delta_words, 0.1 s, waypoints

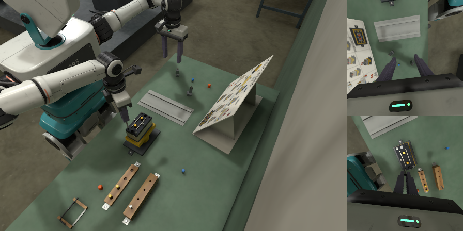R -184 672 502, 0 100 1, 49 0 -87, 9. L -2 654 843, 0 100 0, -86 0 50, 65. Base. Camera 882, 0 80 60, 100 -1 0

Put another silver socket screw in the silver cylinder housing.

R down 11 near 1 cw 1 close 9 L down 1 tipaway 0 B500500500
